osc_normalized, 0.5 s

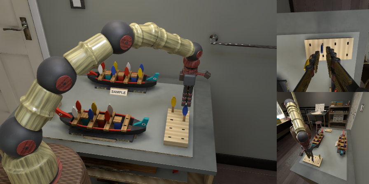R 572 -527 182, -1 0 -100, -100 2 1, 20. Base. Camera -439 -461 966, 79 14 -59, 16 -99 -1

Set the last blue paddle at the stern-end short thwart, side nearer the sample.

[0.009, -0.001, -0.227, 0.000, 0.000, 0.000, 0.70, 0.000, 0.000, 0.000]
